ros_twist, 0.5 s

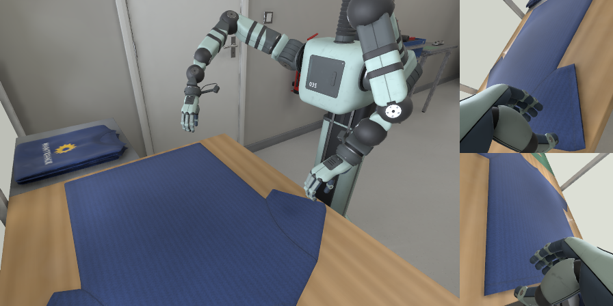R 532 -251 91, -1 0 -100, 72 69 -1, 38, tips 13 14 104, 18 65 106, 3 65 105, -10 65 102. L 412 260 66, -2 -1 -100, -95 31 1, 38, tips 13 -14 104, 18 -64 106, 4 -64 105, -10 -65 102. Base. Camera 912 569 517, -47 -71 -52, -83 56 0

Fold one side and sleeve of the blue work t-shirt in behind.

right_twist: {linear: {x: -0.016, y: 0.032, z: -0.075}, angular: {x: 0.00, y: 0.00, z: 0.25}}
right_gripper: {position: 0.038}
right_thumb: {thumb_x: 0.000, thumb_y: 0.000, thumb_z: 0.000}
right_index: {index_x: 0.000, index_y: 0.000, index_z: 0.000}
right_middle: {middle_x: 0.000, middle_y: 0.000, middle_z: 0.000}
right_ring: {ring_x: 0.000, ring_y: 0.000, ring_z: 0.000}
left_twist: {linear: {x: 0.006, y: -0.006, z: -0.024}, angular: {x: 0.03, y: -0.03, z: 0.10}}
left_gripper: {position: 0.038}
left_thumb: {thumb_x: 0.000, thumb_y: 0.000, thumb_z: 0.000}
left_index: {index_x: 0.000, index_y: 0.000, index_z: 0.000}
left_middle: {middle_x: 0.000, middle_y: 0.000, middle_z: 0.000}
left_ring: {ring_x: 0.000, ring_y: 0.000, ring_z: 0.000}
cmd_vel: {linear: {x: 0.000, y: 0.000}, angular: {z: 0.000}}
